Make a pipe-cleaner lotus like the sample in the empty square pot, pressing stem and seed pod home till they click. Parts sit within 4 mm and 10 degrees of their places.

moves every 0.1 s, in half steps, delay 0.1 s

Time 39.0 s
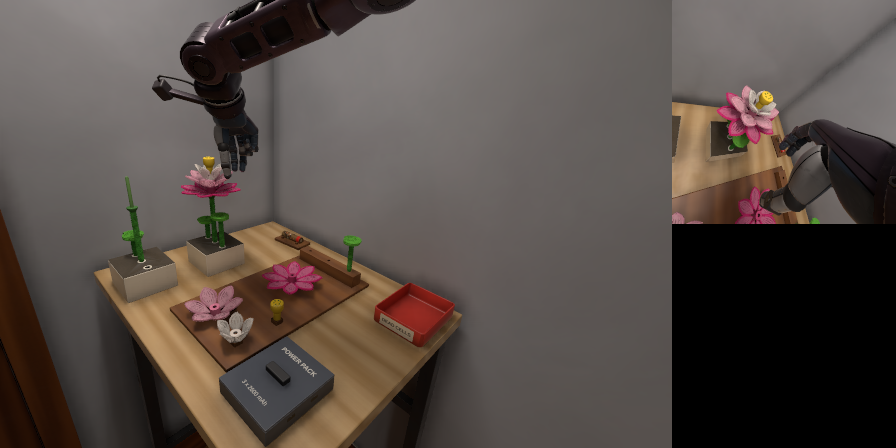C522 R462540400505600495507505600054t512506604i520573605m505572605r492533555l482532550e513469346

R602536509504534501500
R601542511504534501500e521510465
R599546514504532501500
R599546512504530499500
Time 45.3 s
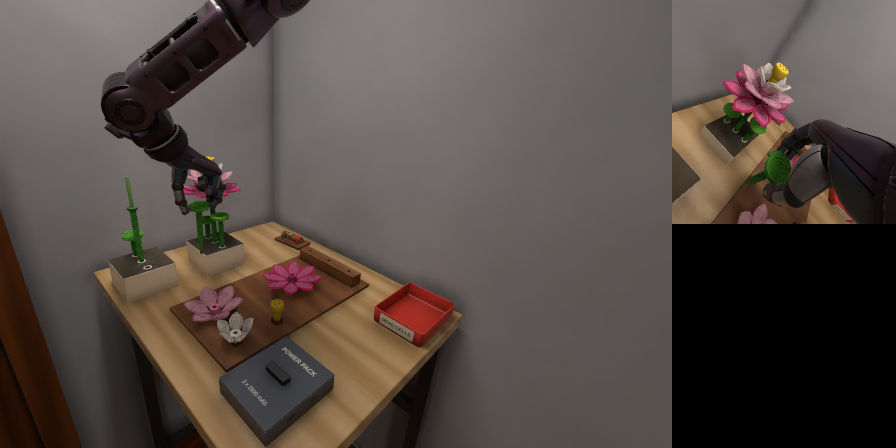C522 R436554389499600500557500582038t513514604i520564605m505564605r491536547l482535543e473466374

R395506487e384502523
R410518495500498502500e407514512
R431530496
R462524500
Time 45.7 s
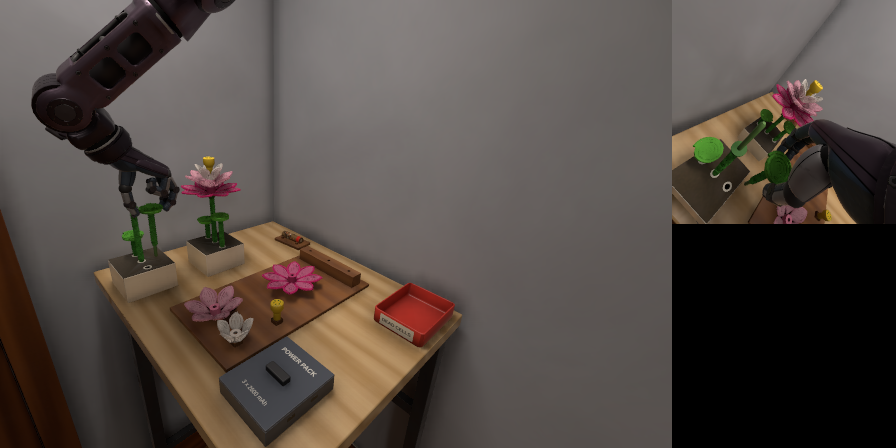C522 R418557388499600500557500582038t513514604i520564605m505564605r491536547l482535543e454468377

R484520498
R496512499
R498506498
hold
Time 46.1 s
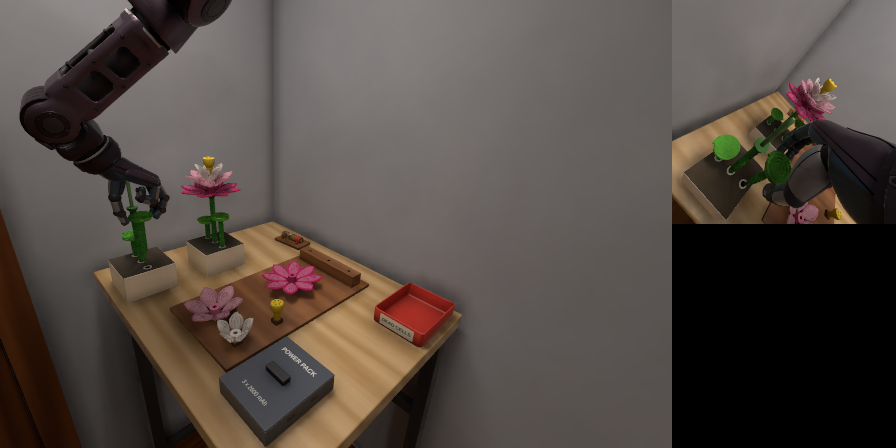C522 R416560388498600500557501582038t513514604i520564605m505564605r491536547l482535543e452471377

hold
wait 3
R500504500
R500510502
R500512502t500512498
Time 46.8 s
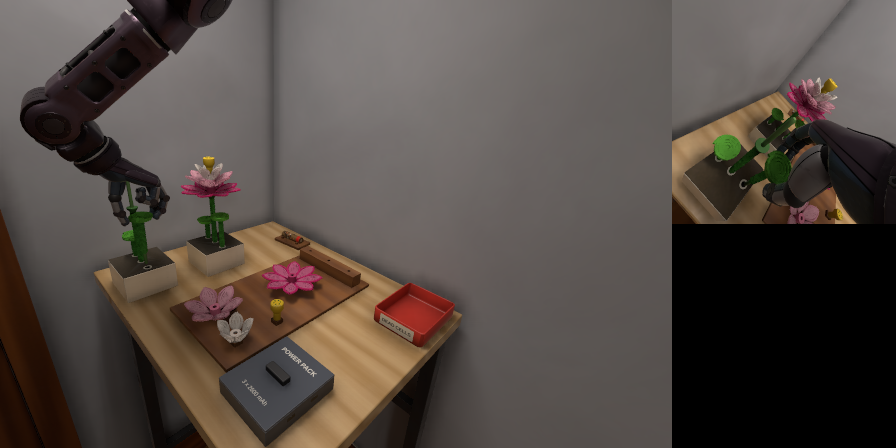C522 R416561388498600500557501582038t513514604i520564605m505564605r491536547l482535543e452472377

R500512500
R498516498
R497518496
R495520497502500498500
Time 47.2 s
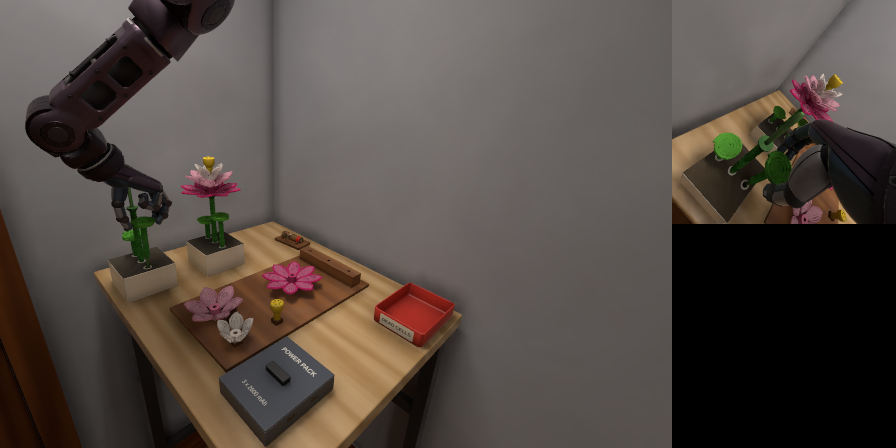C522 R416564389498600500557501582038t513514604i520564605m505564605r491536547l482535543e451475377

R495520497501500496500
R496518499
R496514499
hold
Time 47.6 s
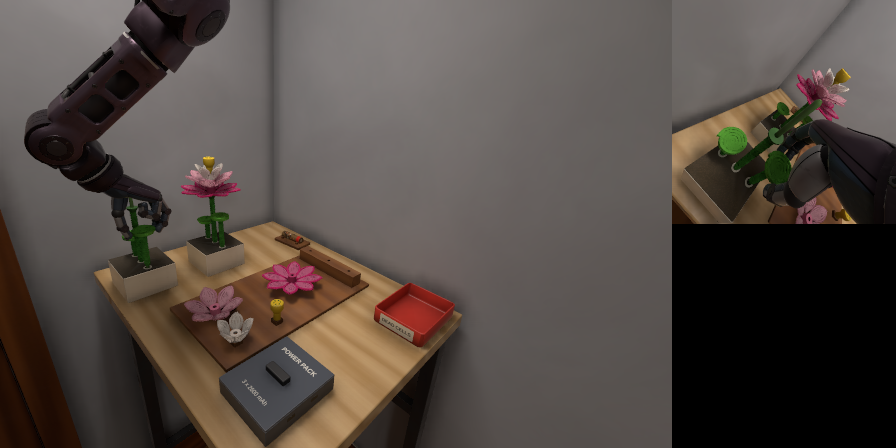C522 R416568389500600501557499582038t513514604i520564605m505564605r491536547l482535543e450478376

R498502498
hold
R498500498500500498500
hold
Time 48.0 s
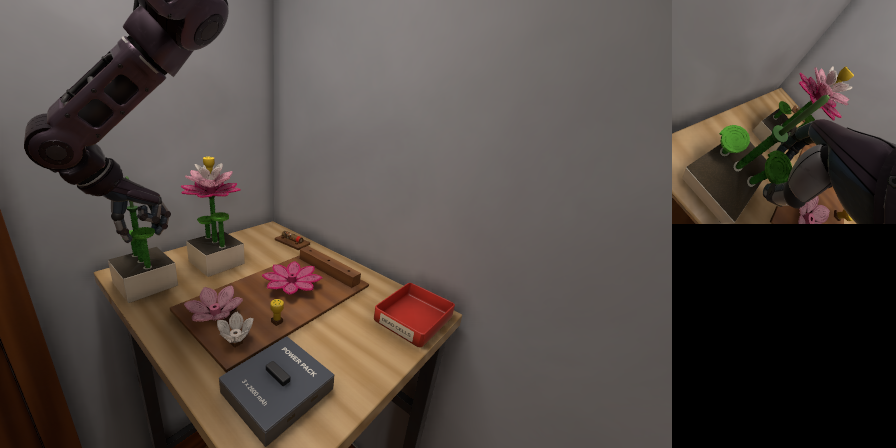C522 R416569389501600501557499582037t513514604i520564605m505564605r491536547l482535543e449479376

hold
Rt500506500i500497500m500497500
Rt500501500i500499500m500499500
Rt500498500i500502500m500502500
Rt500496500i500504500m500504500
Rt500495500i500507500m500506500r500500501l500500501
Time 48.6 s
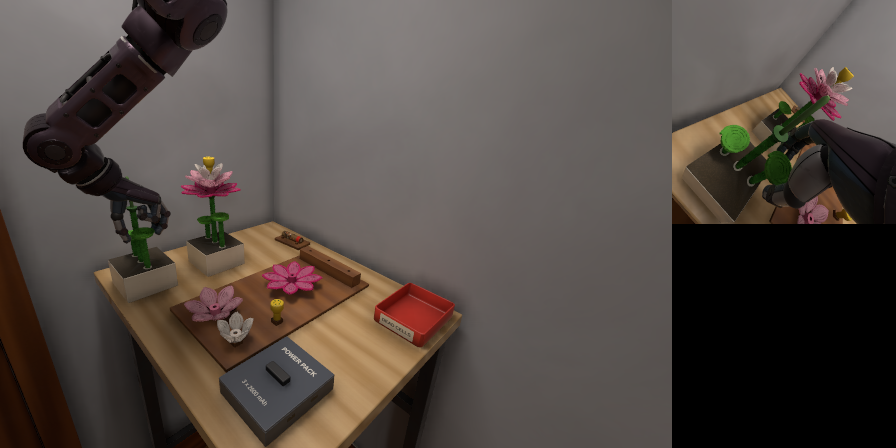C522 R416569388501600501557499582041t513512604i520565605m505565605r491536547l482535543e449479376

R500500498t500496500i500505500r501497503l501497503
Rt500498500r500498505l500499503
Rr500499503l501499505
R498494498r500500502l500500504e498490502
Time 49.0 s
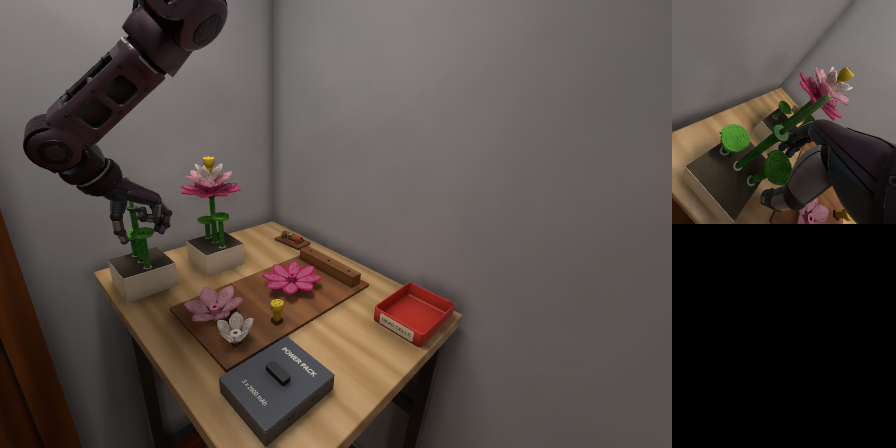C522 R416569388501600501557499582050t513508605i520571605m505570605r492533551l482534545e449479376

R498482498r500499502e499480504
R502476498500498500500t500512500i500488500m500489500r500500504l500499502
R506476497500496500500t500505500i500498500m500498500
R524482497500492500500i500497500m500497500
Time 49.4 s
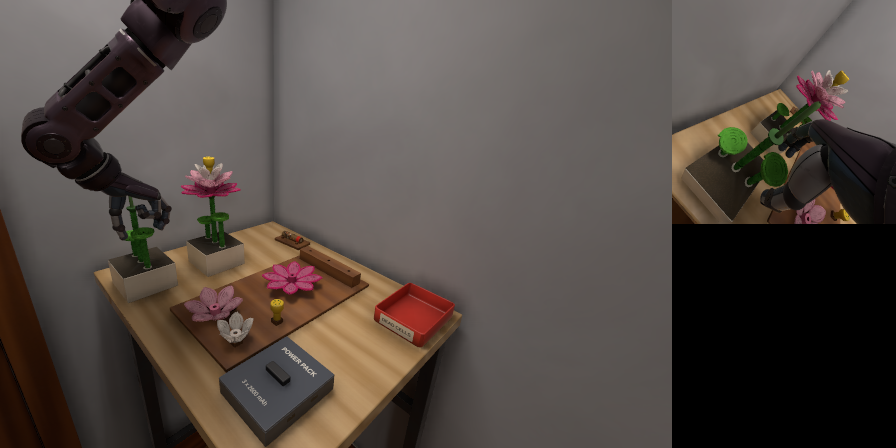C522 R416566388501600501556499583040t512513605i520565606m505565605r492533554l482533549e450475377

R553488492500486500500t500504500i500495500m500495500
R581498490500486500500t500504500i500494500m500495500e586494493
R600506489498488500500t500504500i500494500m500495500
R608510492498492500500m500499500e614502475
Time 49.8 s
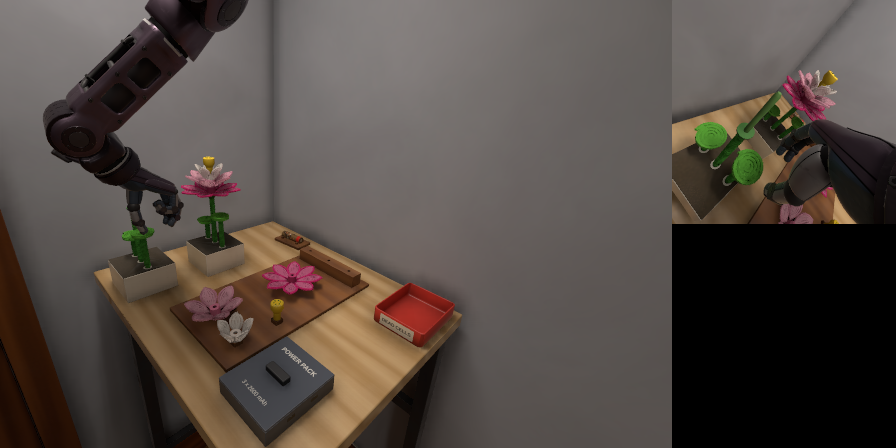C522 R428564387501600501549499587032t513517605i520561606m505561605r492534555l482532550e465473376

R609514498500494500500t500506499i499496499m500497499r500500499e626510461
R606518509t500502500i500499500m500499500r500501500e629524445
R606522521i500501500r500501500e622528434
R603524527500500500500r500500501e605528428
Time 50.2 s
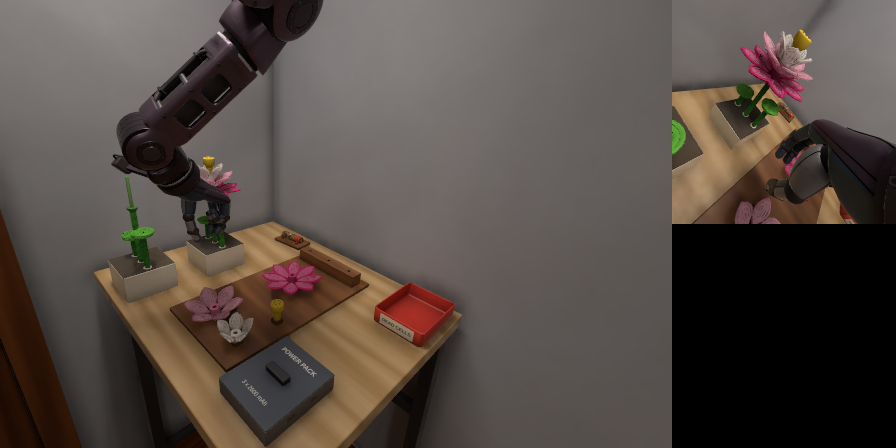C522 R451567388500600500545500589025t513520604i520558605m505559605r492534555l482532550e490476365

R604530531e588530426
R599536530e572536427
R595542526502498500500e555538433
R582544520e538538444
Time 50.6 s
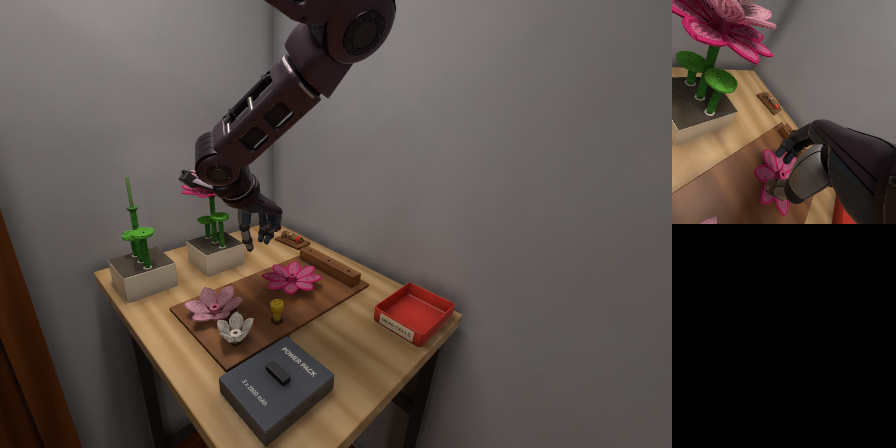C522 R473574394500600499545500589027t512519605i520559605m505559605r492534556l482532550e506483351

R563544517502496500500e520538459
R538538511
R517528506
R502516502
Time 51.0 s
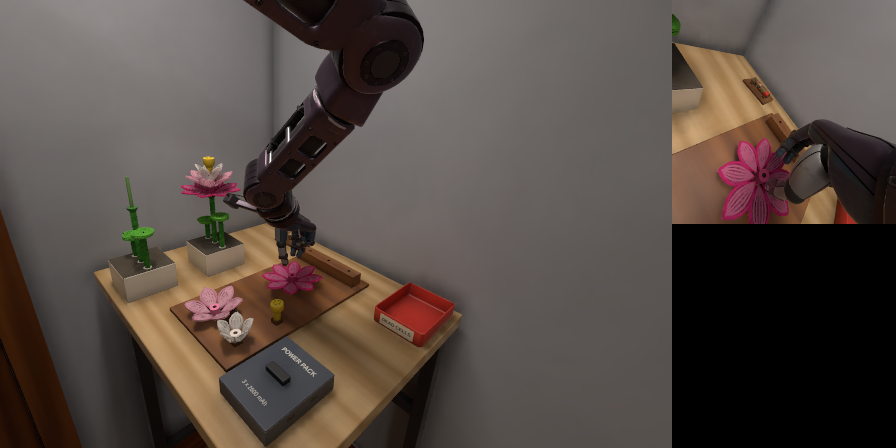C522 R485583397501600500543500590027t512519605i520559605m505559605r492534556l482532550e508489346

R498508500500500500500
hold
hold
hold
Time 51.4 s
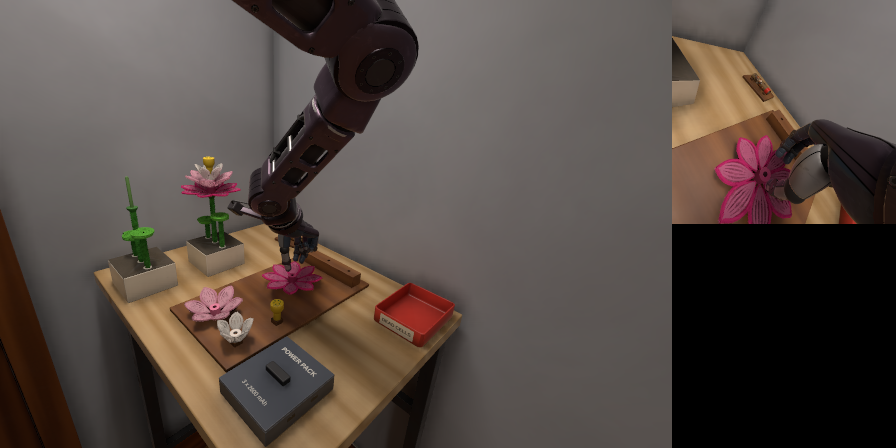C522 R485585397500600500543500590027t512519605i520559605m505559605r492534556l482532550e507490346

R496508499
R496520499500498502500
R496528499
R496532499t500506500i500494500m500495500
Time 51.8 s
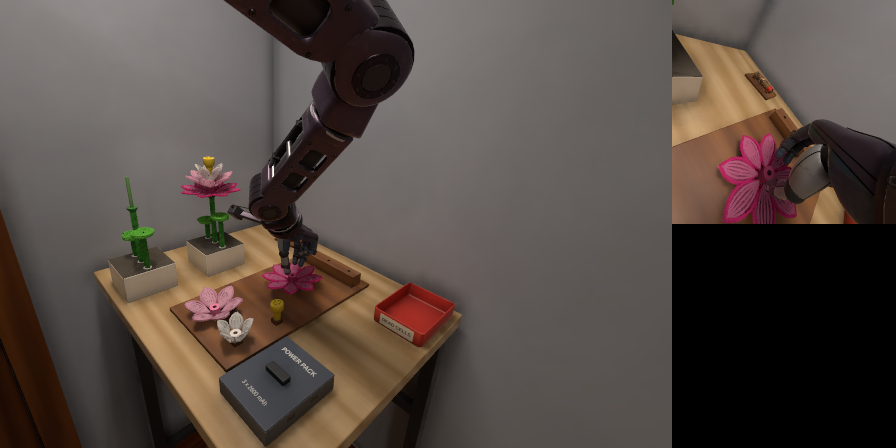C522 R485588397500600500542500591027t512519605i520559605m505559605r492534556l482532550e506492346

R496528499
R498520498t500506500i500494500m500495500
Rt500505500i500494500m500495500
R498504498t500502500i500494500m500495500
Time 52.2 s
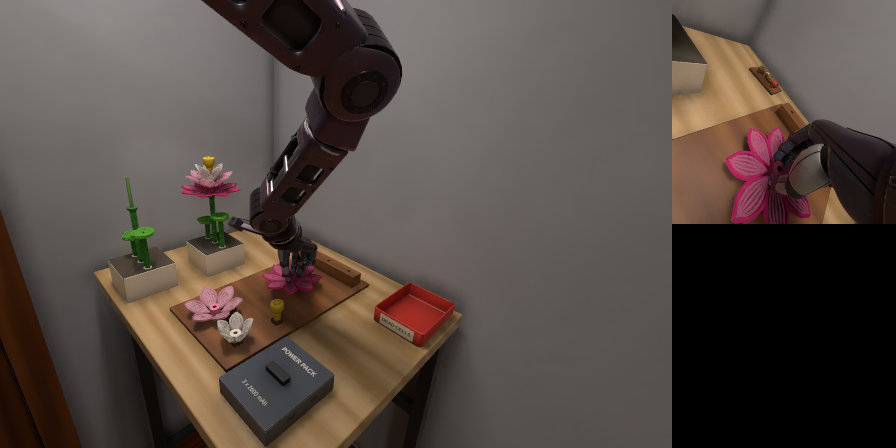C522 R484592397499600500542500591014t512526605i520552606m505553605r492534556l482532550e504495346

Rt500499500i500496500m500495500
Ri500500499m500495500
Rt501505499i499497499m500499499r500500499
R497502496t501511497i499495498m500498498r500500498l501501499
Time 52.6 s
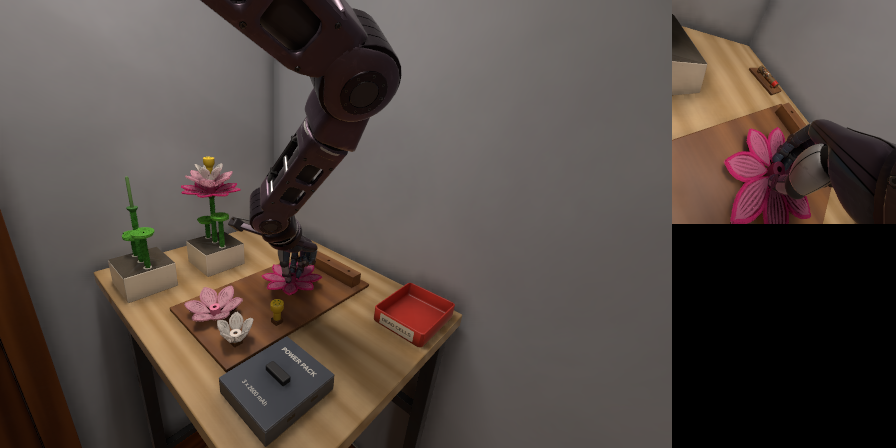C522 R485592398499600500542500591012t512525605i520550605m505549606r492534556l482532550e504495346

R497494496t502515496i499493499m500497498r500500497l501500498
R498484498i499493498m500495498l501500498
R498468500r500500498l501500498
R500458500i498492497m499494497r500500498l501500498e516470500
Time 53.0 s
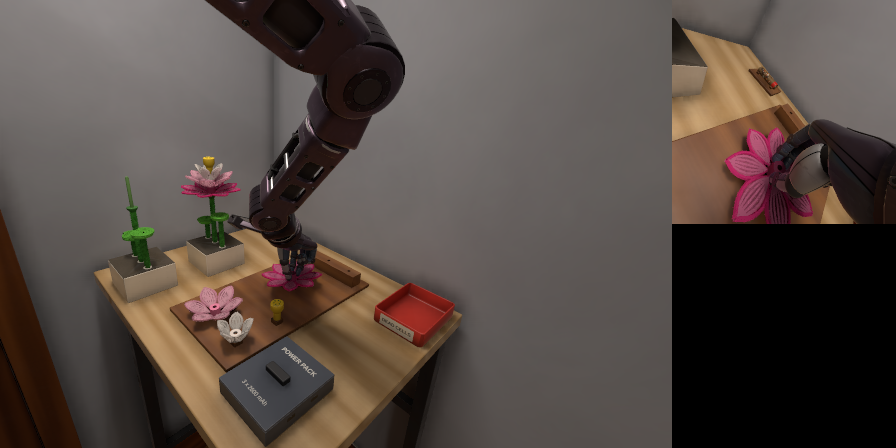C522 R484589397500600500542500591010t513528604i521549606m506550605r492534553l483533548e506493346

R498464498t501512496r500500498l500500498
R498474498
Rm500495498r500500498l500500498
hold
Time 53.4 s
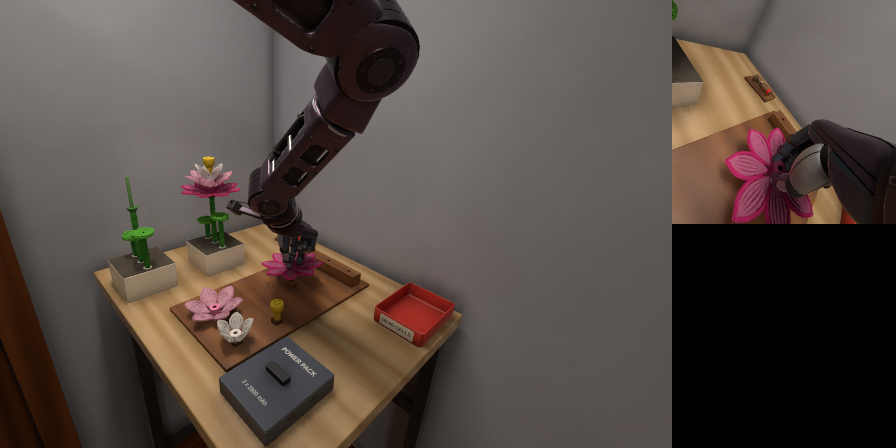C522 R484584397500600500542500591010t512527604i521549606m505550605r492534551l482533546e508489345

hold
R491490495r500501498l500501499
R482480490500496500500
R467464483500492500500
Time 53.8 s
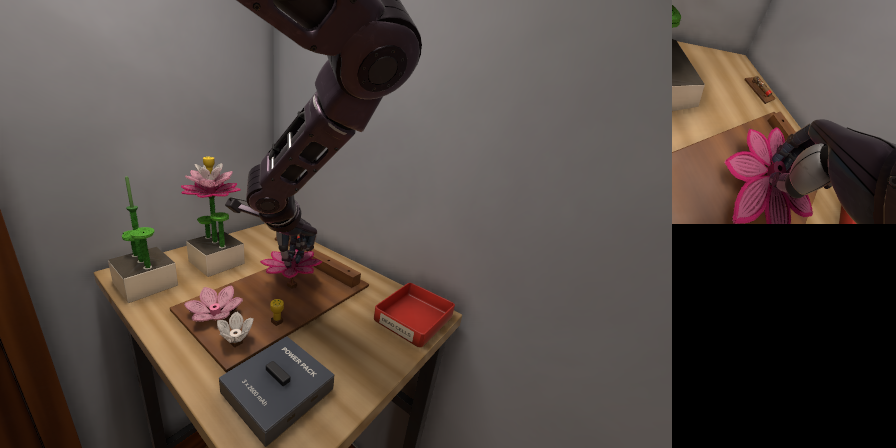C522 R483582397499600500541500591010t512527604i521549606m505550605r492534549l482534544e508488345

R452450475500490500500
R437434469500488500500r500501499l500501499e512470500
R428426466498486502500e510466503
R424424465498484502500e507470505
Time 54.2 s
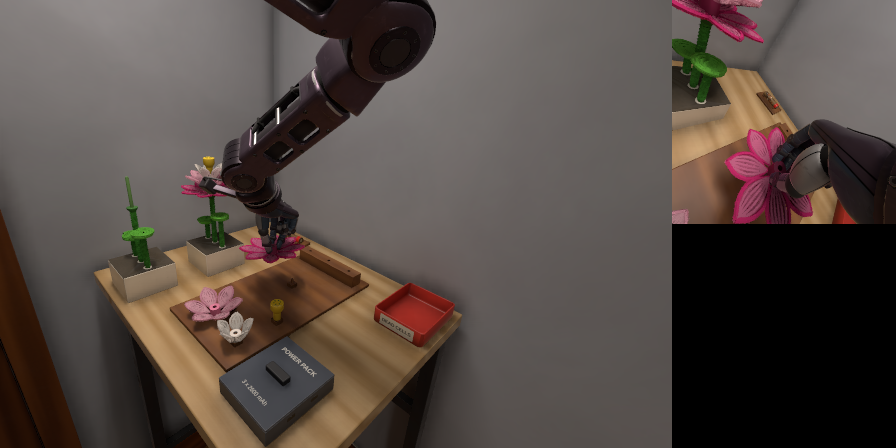C522 R471570391499600500534500594010t512527604i521549606m505550605r492535548l482535543e511483345

R420422467500482502500e499474510
R419424471500480500500e493474519
R416424480498478500500e488474526
R413426488498474502500e477474534
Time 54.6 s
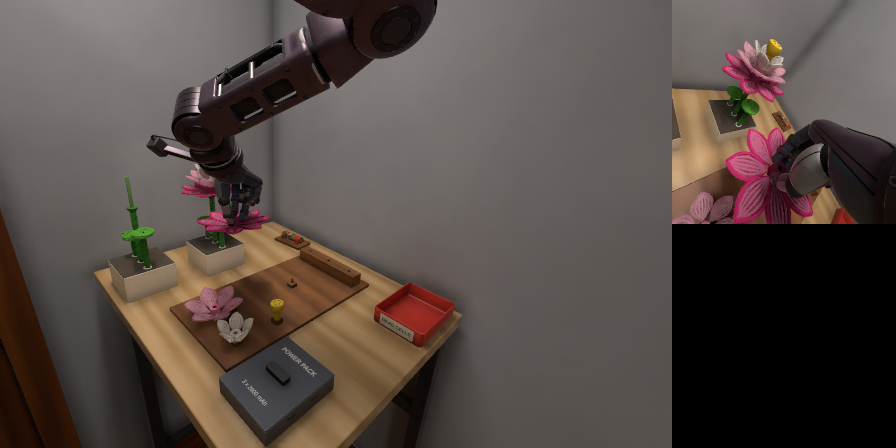C522 R455553385498600500520501598010t512527604i521549606m505550605r492535548l482535543e510478348

R411430497498472502500e470472541
R408434507500470502500e461466548
R405436514500468502500e455466549
R402444522500466502500e447464550
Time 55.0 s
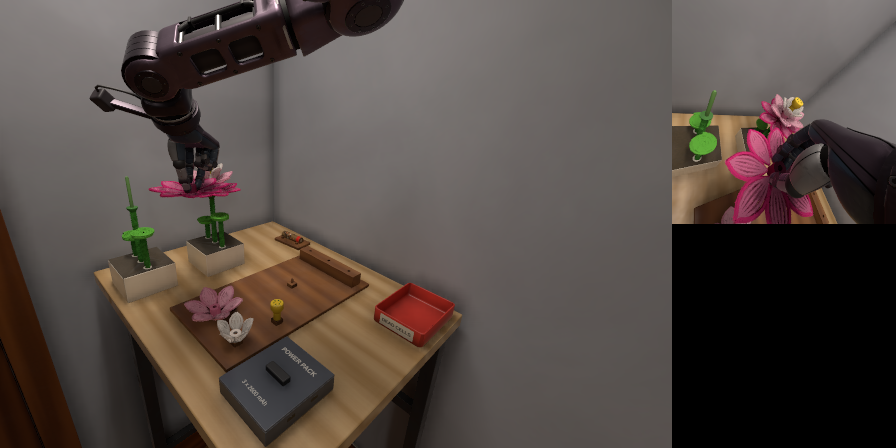C522 R437540386497600499499501600010t512527604i521549606m505550605r492535548l482535543e502471358

R399454525498468502500e441470549
R401472529498474502500e432478548
R407488528500480502500e429494543
R427508523500482502500e444504530
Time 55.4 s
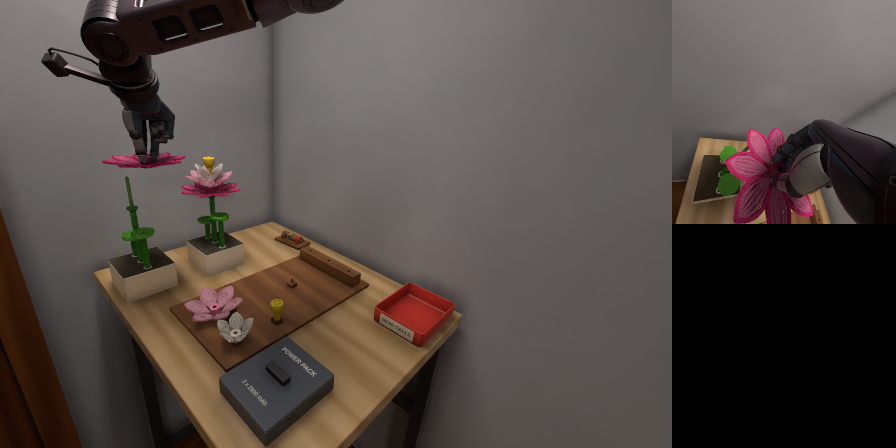C522 R417534392496600498480501598010t512527604i521549606m505550605r492535548l482535543e487467368

R448516516500486502500
R471520506500490502500
R488514502502494502500
R496510499502496502500
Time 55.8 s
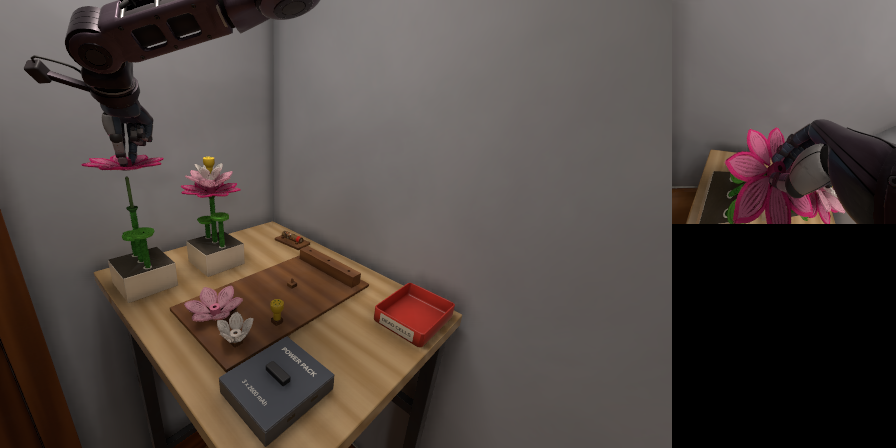C522 R409537395496600498472501596010t512527604i521549606m505550605r492535548l482535543e482469371

hold
hold
hold
R495502497
R495506495
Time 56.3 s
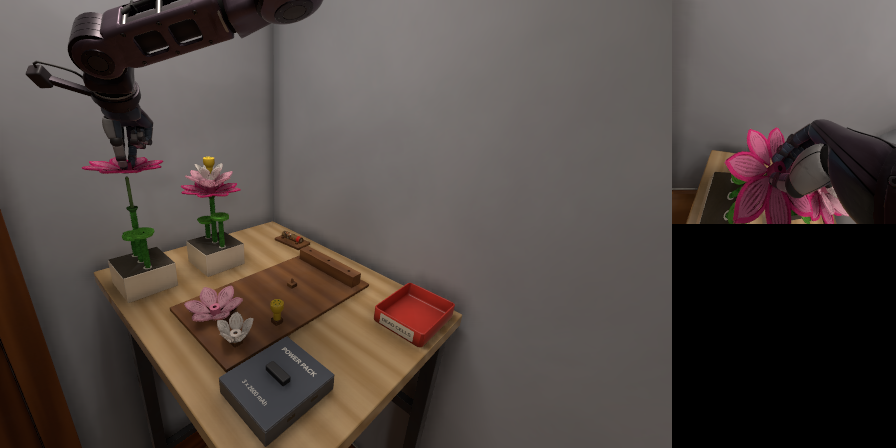C522 R409538395495600498471500596010t512527604i521549606m505550605r492535548l482535543e482470371

R495510497
R495512497
R497518496
R498526498
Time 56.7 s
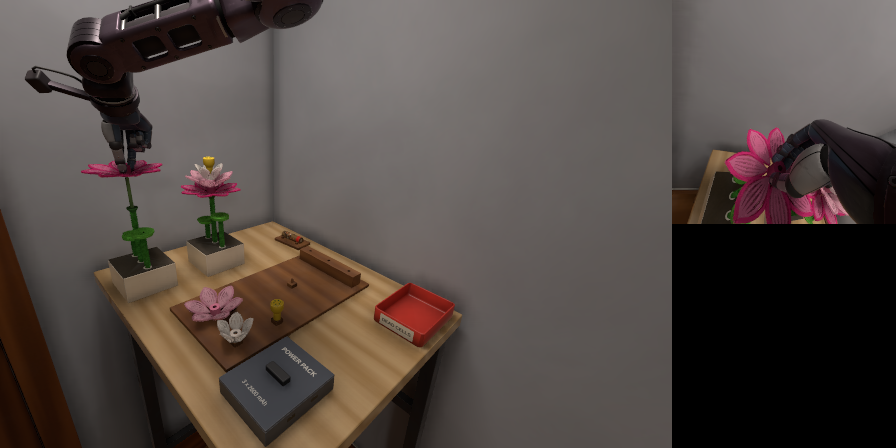C522 R409540394495600498471500596010t512527604i521549606m505550605r492535548l482535543e482472371

R498538498
R497548496502500500500
R498548498t503512496r499501499e493534495
R498544498e492526497
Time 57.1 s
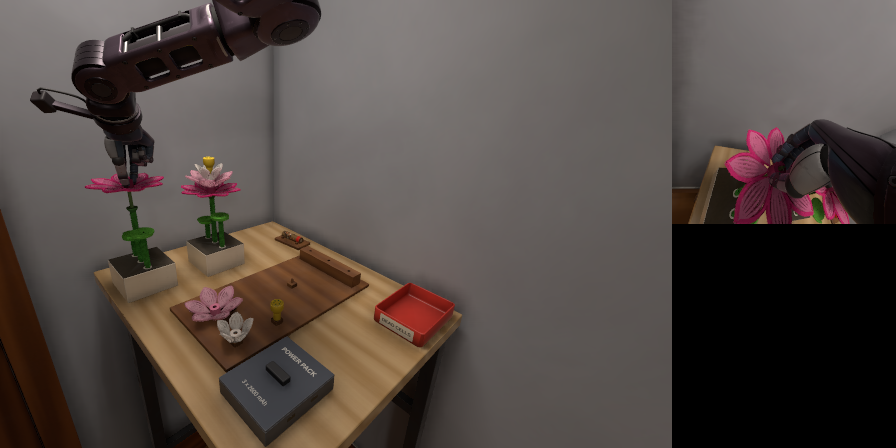C522 R409548394495600499471500596010t512527604i520549606m505550605r492535547l482535543e481479370

R498532498502500500500
R497522496
hold
hold
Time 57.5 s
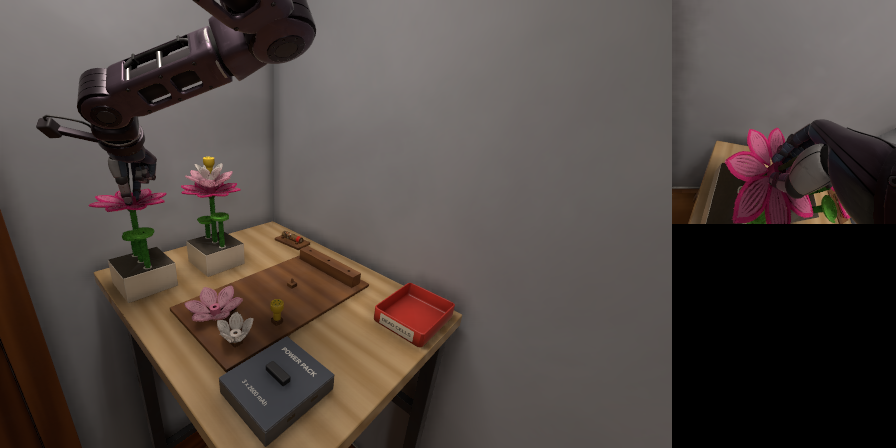C522 R409554394495600500471499596010t512527604i520549606m505550605r491536547l482535543e480482370

R498500498t502509498i498494498m500496498
R498496498t501503499i499498499m500499499
Rt500499500i500501500m500501500
Rt500497500i500503500m500503500
Rt500495500i500505500m500505500
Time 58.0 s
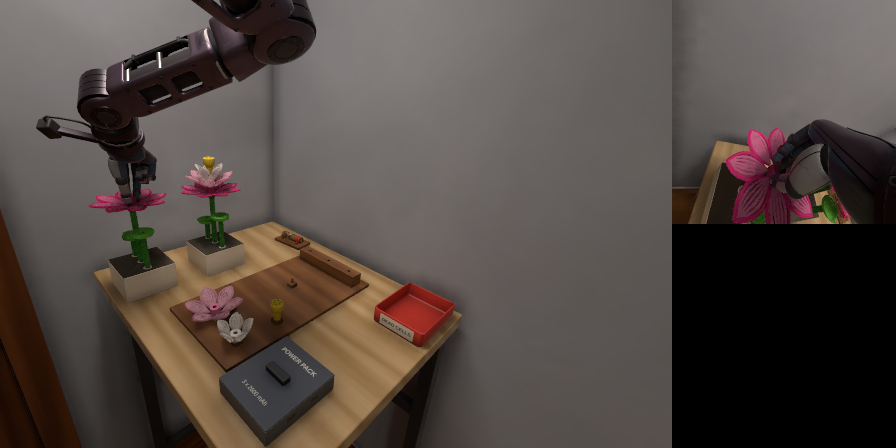C522 R409554394495600499471499596013t512526604i520551606m505551605r491536547l482535543e480482370

Rt501493500i500509499m500508500r500499504l500500502
Rt501496500i500507499m500505500r500499503l500499503
Ri500504500r500498506l501498505
R498500498r500500503l500499503
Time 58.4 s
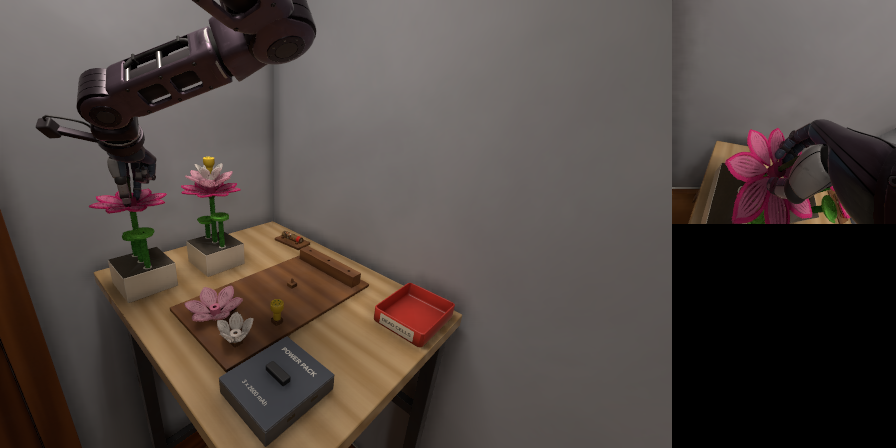C522 R409554394495600500471499596025t513521604i520559605m505558605r491535550l482534545e480481370

R498498498i500499500r500500503l500500503
R498488498r500500502l500500501
R498474498l501499502
R498454500l501500501
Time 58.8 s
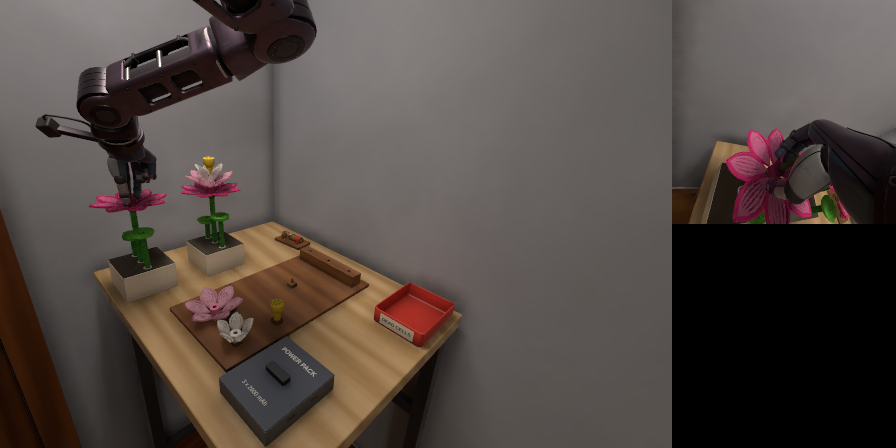C522 R409552394495600500471499596025t513520604i520558605m505558605r491534554l482533549e480480370

R500442498r500500501l501500501e509456505
R500446498l500500501
R504462497502502498500t500494500i500507500m500507500
R519476491503506495500t500482500i500519500m500519500
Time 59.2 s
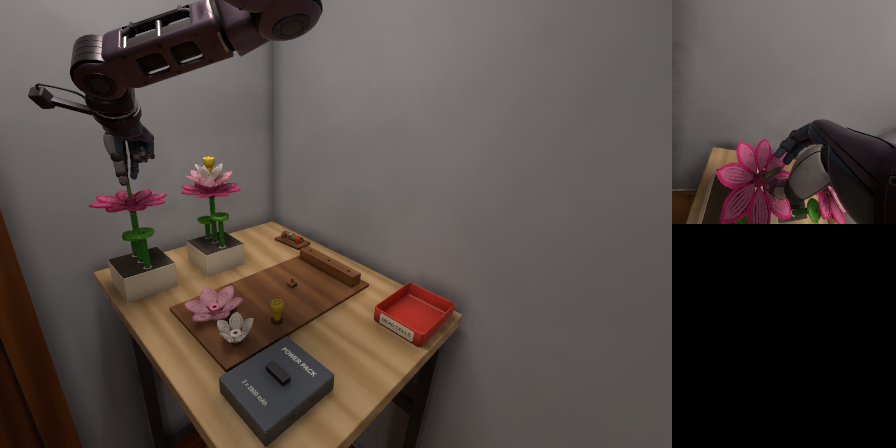C522 R409542394495600500471499596026t513520604i520558605m505558605r491534555l482533550e482473370

R540486482503508493500t500471499i500529499m500529500
R564504468503508493500t500475499i500524499m500524500
R583522460503508493500e563510462
R591542456503508493500e566522454
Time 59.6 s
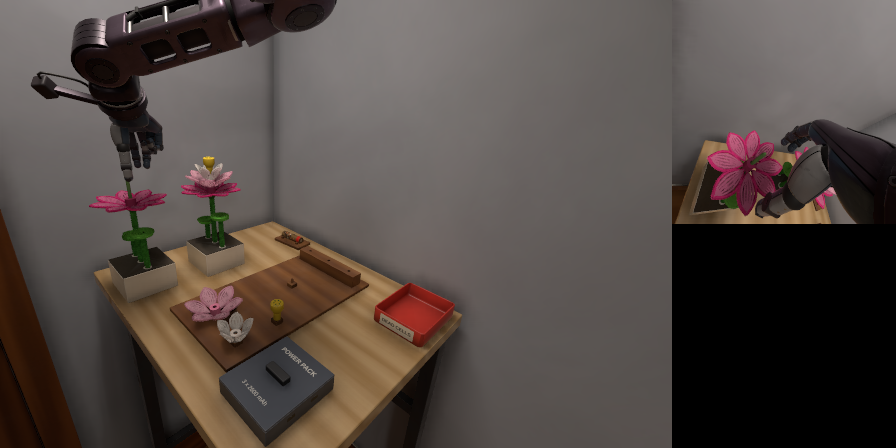C522 R420541390499600503476497597081t513492604i520588604m505587605r491534555l482533550e491473365

R587554457503508495500e563526450
R578566454503506495500
R570574455501506496500
R560584455501506496500
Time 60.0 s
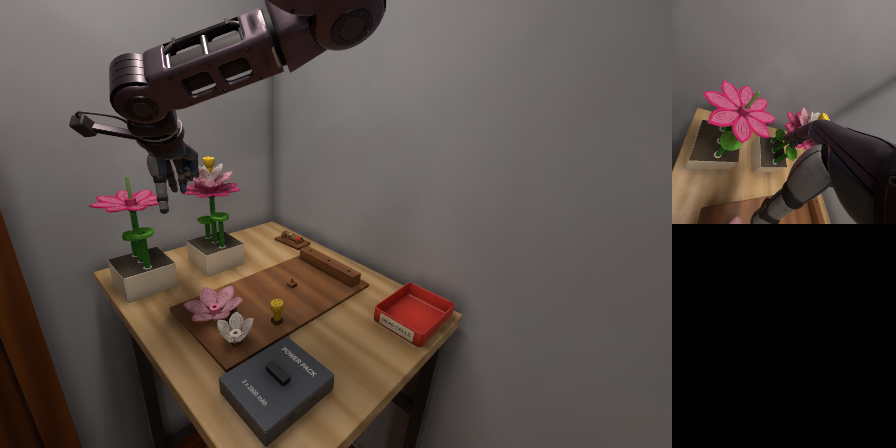C522 R438552381503600505481496598081t513489603i520589604m505589605r491534555l482533550e503480355

R552590458501504496500e532564441
R545594463501504496500e525572436
R540594468502504498500
R529584478502502498500
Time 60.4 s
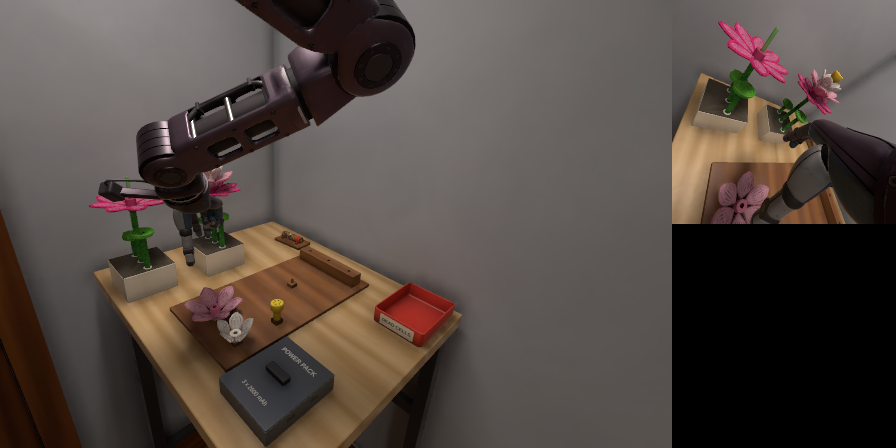C522 R449571373505600505485496599081t513489603i520589604m505589605r491534555l482533550e508494343

R518570487502502498500
R507546495
R502526498
R500514500
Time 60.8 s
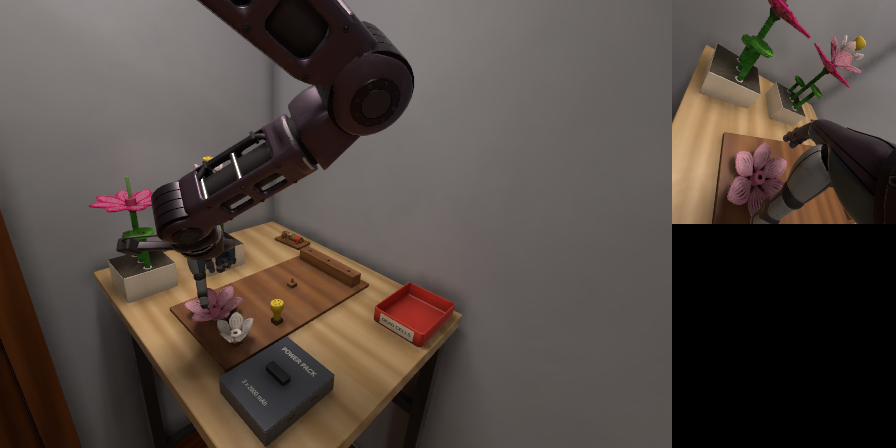C522 R452584370506600506485495599081t513489603i520589604m505589605r491534555l482533550e506499341

hold
hold
hold
R498510500
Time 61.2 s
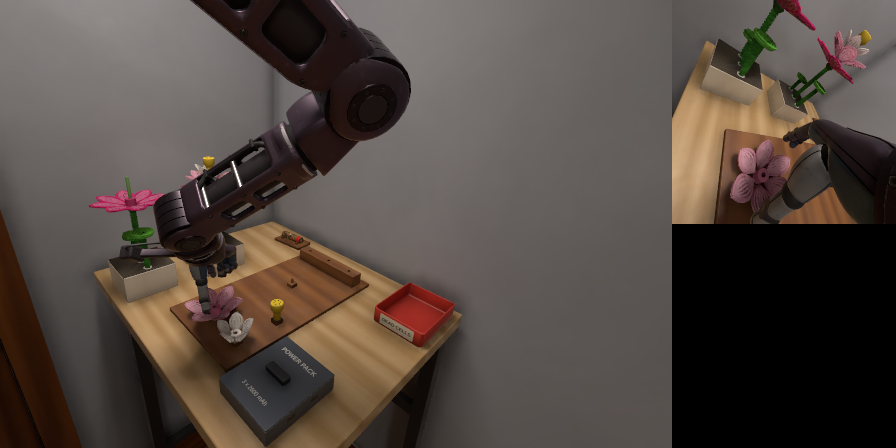C522 R453585371506600506486495599081t513489603i520589604m505589605r491534555l482533550e506500341

R498522502500502502500e490510503
R499534504e486514504
R501538504500502502500t500509501i500495501m500495500e484518502
R500532502t500510501
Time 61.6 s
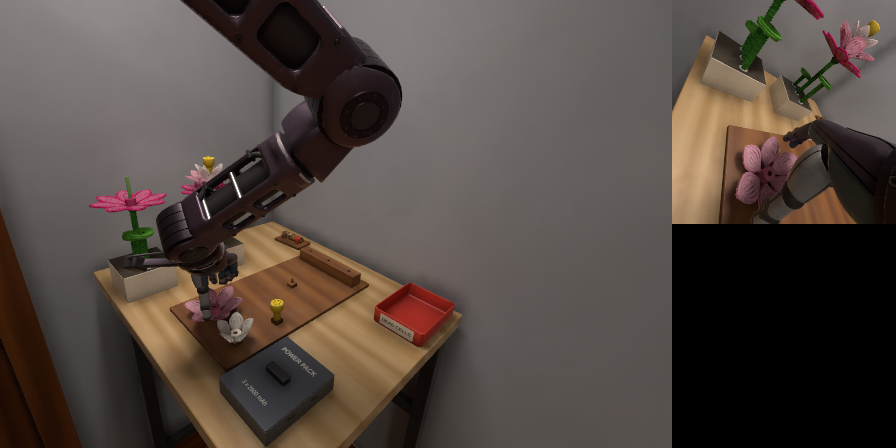C522 R453592371505600506487495599081t513491604i520588605m505588605r491534555l482533550e503503341

R500522500i500494501m500495500
Rt500506500i500495500m500495500
R498502500t500507500i500495500m500495500
Rt500507500i500496500m500495500
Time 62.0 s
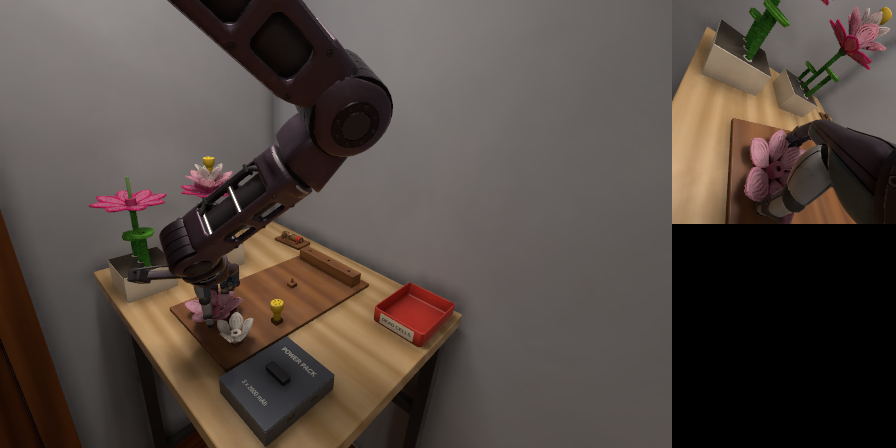C522 R453594371505600506487495599068t513501604i520581605m505581605r491534555l482533550e502505341

Rt500501500i500501500m500495500
Ri500501500m500495500
Rt499503500i500499500m501500500
Rt500510500i500496500m500499500l500500499
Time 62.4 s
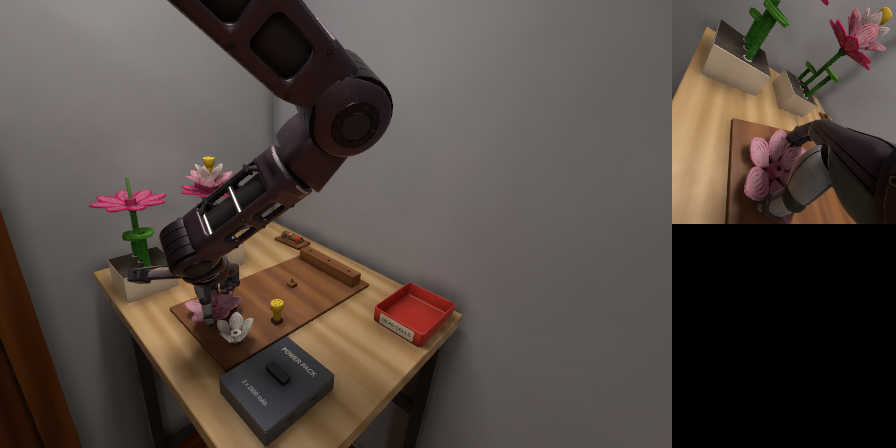C522 R453594371505600506487494599066t513501604i520581605m505578605r491534555l482533550e502505341

R498498500t500515500i500494501m500497500r500500498l501500498
R498492500t501517500i500494501m500494500
R498482500t500515500r500500498l501501498
R498468500t500514500i499492501m500494500r500500498l501500498
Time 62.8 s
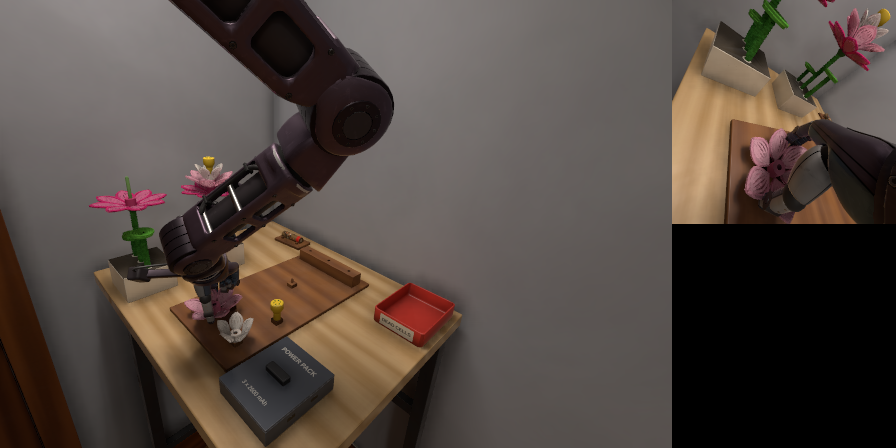C522 R453593371505600506487494599061t513505604i520580605m506577605r491534553l482533548e503504341

R498460500r500500498
R500466498r500500498l500500498
R498476498r500500498l500500498
R498488500
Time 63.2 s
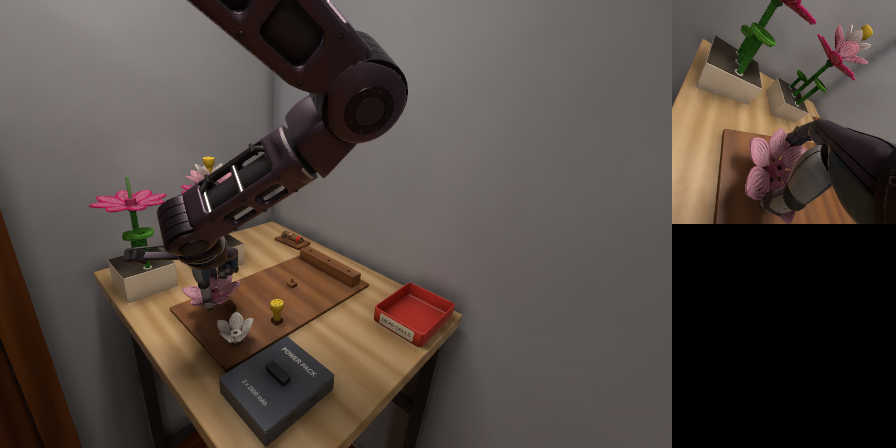C522 R453586371505600506487494599061t512505604i519579605m506577605r492534551l482533546e506500341

R498496500r500500498l500500498
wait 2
Rr500501498l500501499
hold
R498494498
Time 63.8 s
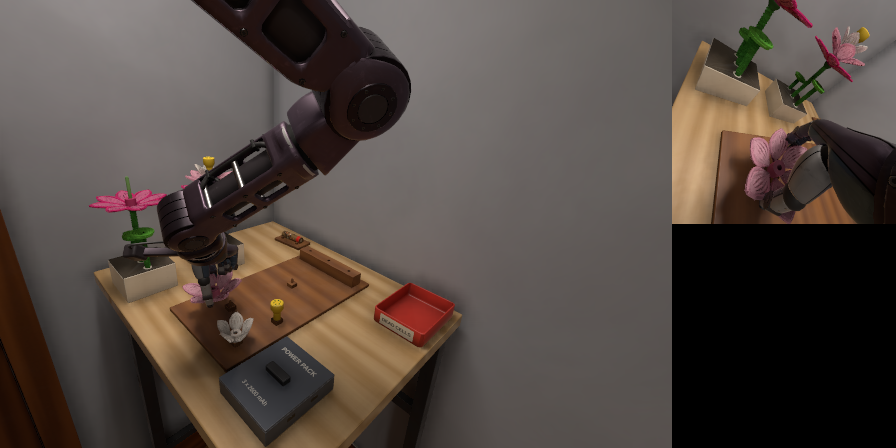C522 R453586372505600506487494599061t512505604i519579605m506577605r492535548l482534543e506500340

R498484498
R494466503498498500500e509476507
R491448505498494500500e514464510
R481430511496492501500e516456512
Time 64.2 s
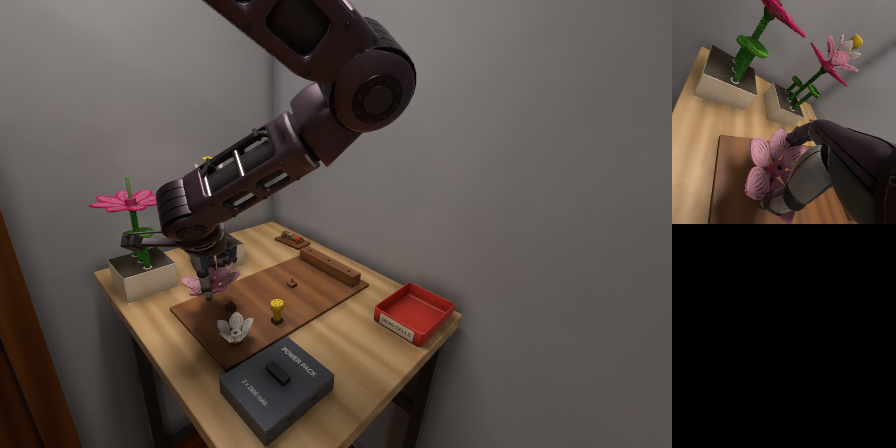C522 R452579372505600506485495599061t512505604i519579605m506577605r492535547l482534543e508495342

R470416517496490501500e514452516
R461408522496486501500e506448525
R451410525496484503500e497448533
R446414530494484503500e488446540
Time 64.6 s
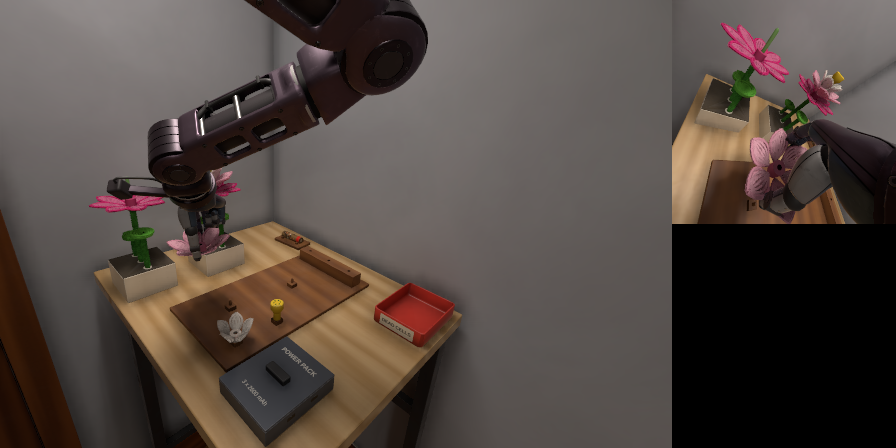C522 R445561376503600503476498597061t512505604i519579605m506577605r492535547l482534543e509485347

R444418532494482501500e480446543
R440420535494480501500e474440546
R437424538492478503500
R433430538492478503500
